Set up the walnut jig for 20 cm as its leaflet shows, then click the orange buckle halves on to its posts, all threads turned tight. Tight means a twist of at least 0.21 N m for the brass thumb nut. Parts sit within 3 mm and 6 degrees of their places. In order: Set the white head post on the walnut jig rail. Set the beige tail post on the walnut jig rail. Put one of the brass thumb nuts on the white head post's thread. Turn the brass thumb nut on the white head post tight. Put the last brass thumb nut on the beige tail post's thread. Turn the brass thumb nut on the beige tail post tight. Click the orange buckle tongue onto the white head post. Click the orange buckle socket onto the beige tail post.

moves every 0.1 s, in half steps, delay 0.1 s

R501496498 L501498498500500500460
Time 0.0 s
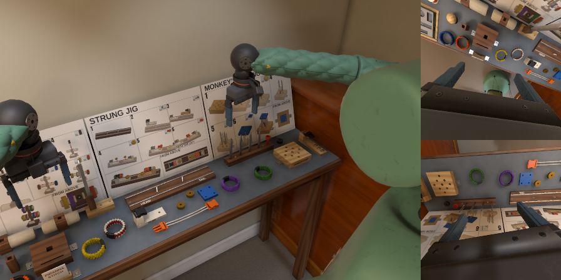C536 R524662497501600500424500435110e649622484 L394655402500600500576500565110e382615276

L506502501500496500460
L513508505500490500460
L528520516500476500469
L542532529500462500500
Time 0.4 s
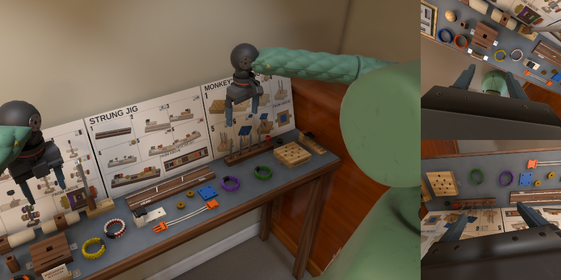C536 R524662497501600500424500435110e649622484 L396657403500600500572500569057e382616277

L560548543500448500500
R501498498 L572558550500438500500
L582566557502430501500
L581564556502428501500
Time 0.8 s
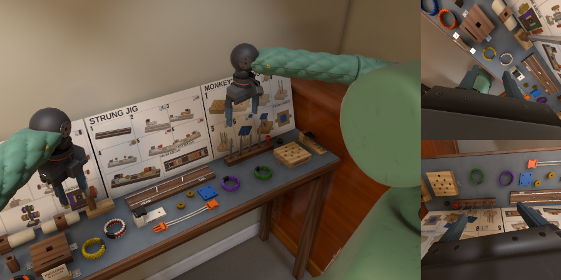C536 R524662497501600500424500435110e649622484 L408668413500600499540501592054e382620287

L581566556502428501500e517538588
L581566556500428500500e520538587
L578564553501430498500
L574560551503434499500
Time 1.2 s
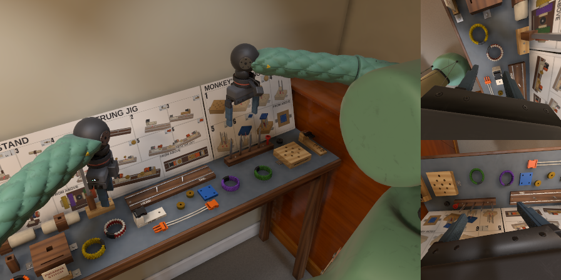C536 R524662497501600500424500435110e649622484 L425682425500600499490501599054e385627303

L566558545502442501500
L551552535502454501500
L533548520502470501500
L518542510502484501500
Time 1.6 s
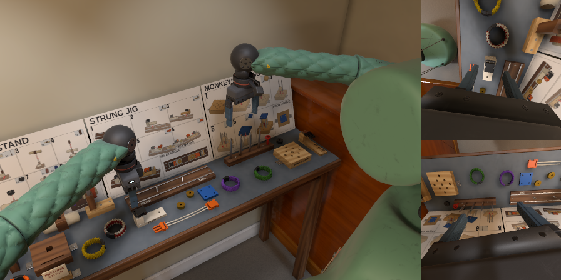C536 R524662497501600500424500435110e649622484 L438694434500600500453500588054e390636316

L506528501
L501514498501498498500
L501502498
L501498498
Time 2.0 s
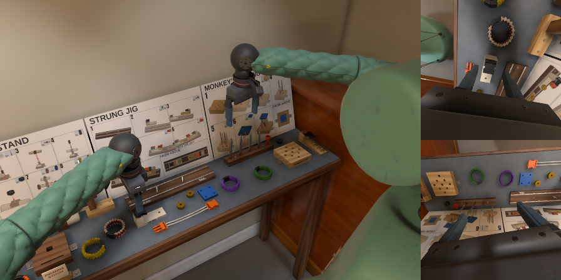C536 R524662497501600500424500435110e649622484 L439700435500600500448500586054e391640318

hold
hold
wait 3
L500494496
hold
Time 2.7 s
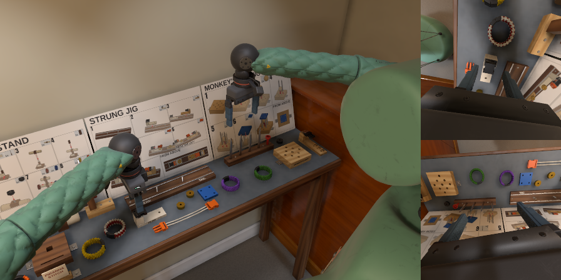C536 R524662497501600500424500435110e649622484 L439700435500600500449500586054e391640318

hold
hold
L501512494
L499530493
L497552492499502502500
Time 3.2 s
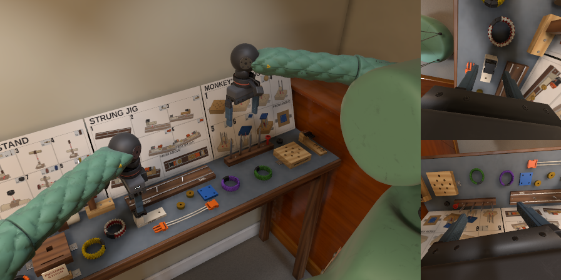C536 R524662497501600500424500435110e649622484 L439700435500600500449500586054e391640317

L499564493
L500562496
L501548498
L501526498
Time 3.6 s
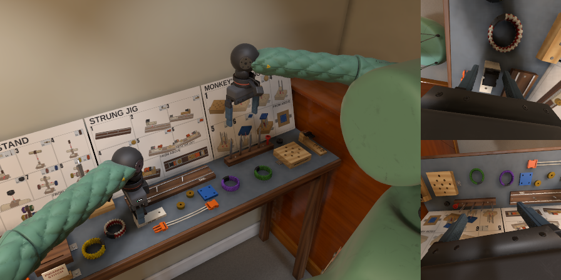C536 R524662497501600500424500435110e649622484 L439713434500600499449500586054e392646317

L500510496
L499500497
hold
L501498498500500500471
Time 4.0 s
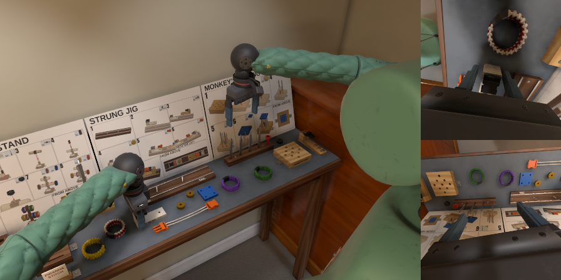C536 R524662497501600500424500435110e649622484 L439717434499600500449500586054e393647317

hold
hold
hold
hold
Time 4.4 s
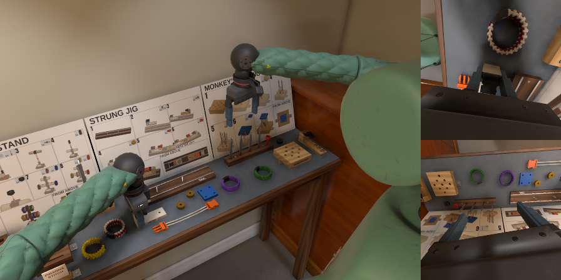C536 R524662497501600500424500435110e649622484 L439717434499600499449500586035e393647317

hold
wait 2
L499482497
L499464497
L501436498
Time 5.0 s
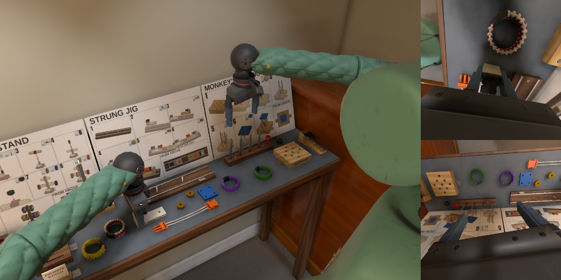C536 R524662497501600500424500435110e649622484 L438715434499600500449500586035e392647317

L501414498
L499406502
L498416510
L496446531
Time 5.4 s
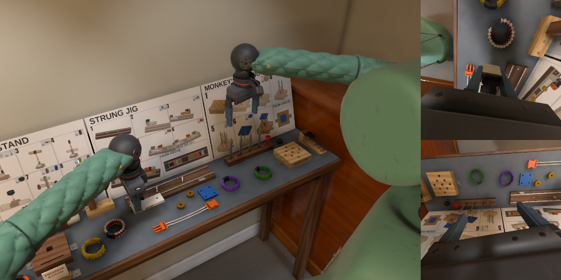C536 R524662497501600500424500435110e649622484 L438699435499600500449500586035e391640317

L493472547e517486553
L494494545
L496502531
L497504512
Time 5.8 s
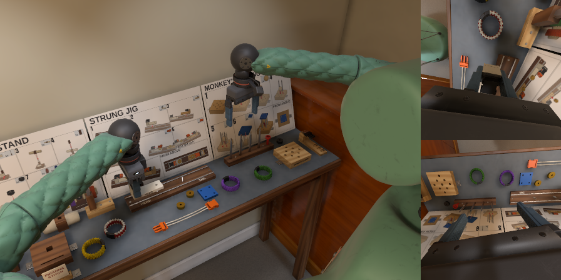C536 R524662497501600500424500435110e649622484 L438694443500600499449501586035e393636324

hold
L500498496
hold
hold
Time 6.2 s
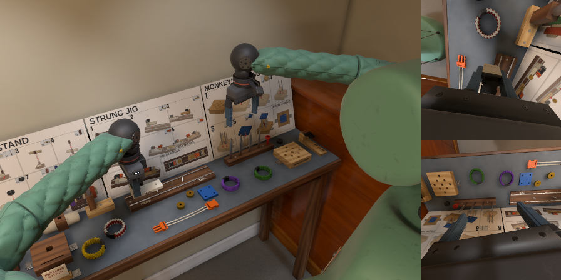C536 R524662496501600500424500435110e649622484 L437695444499600500449500586035e393637326

hold
hold
hold
L499500508
L495504522
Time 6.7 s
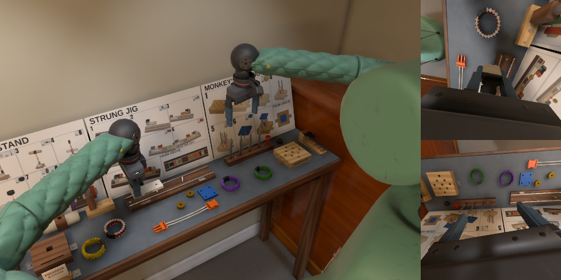C536 R524662497501600500424500435110e649622484 L437695445499600499449500586035e393637326

L490514544
L487522555
L490532550
L493536532502502501500
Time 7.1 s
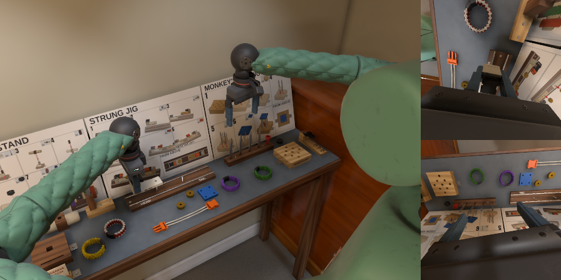C536 R524662497501600500424500435110e649622484 L435698453500600499449501586035e396638332

L496530514
L497520501
L499510497
L499504497
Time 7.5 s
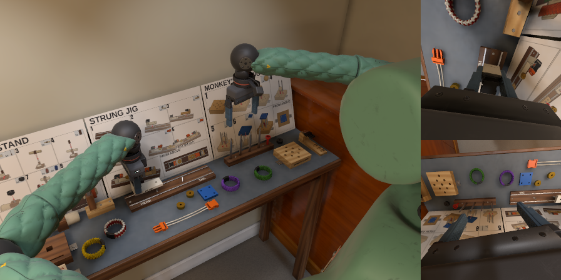C536 R524662497501600500424500435110e649622484 L434705458499600500450500587035e399641336

hold
hold
hold
hold
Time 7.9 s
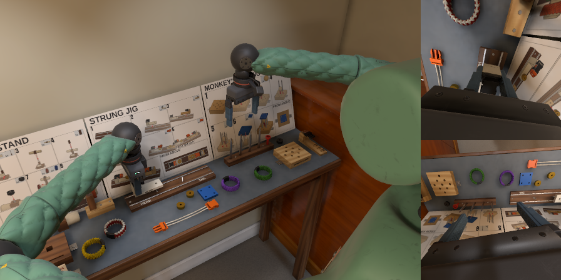C536 R524662497501600500424500435110e649622484 L434706458499600500450500587035e399641336

R500496496
L502500496
L501506498
L501510498
L499510497
L500508496
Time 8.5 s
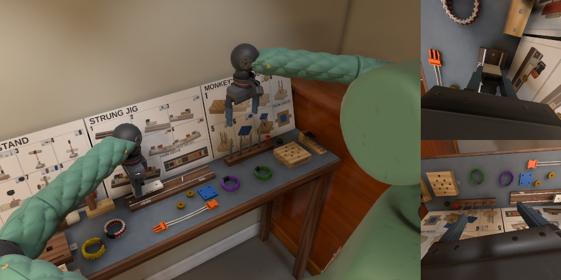C536 R524662497501600500424500435110e649622484 L434707458499600500450500587035e399642336

L500508496
L501510498
L501510498
L501508498
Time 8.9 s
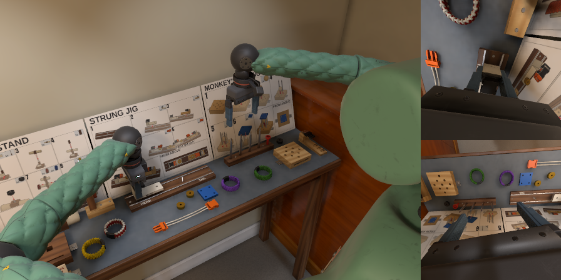C536 R524662497501600500424500435110e649622484 L434710458499600500450500587035e399643336

L500508496500498500500
L500508496
L499504497
L501500498
